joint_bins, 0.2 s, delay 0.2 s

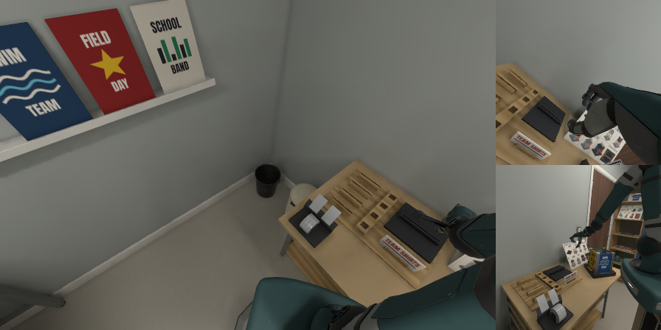R joints 39 6 140 -16 -2, 425 -280 357, 16 -16 -97, 77 -60 23, 21, tips 17 37 123, 23 72 90, 5 74 97. Torso joints 789. Base. Head 18 50. Camera 16 196 937, 61 20 -77, 30 -95 0

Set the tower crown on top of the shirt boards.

128 127 129 128 128 62 128 127 128 128 128 128 128 128 128 128 128 128 128 128 128
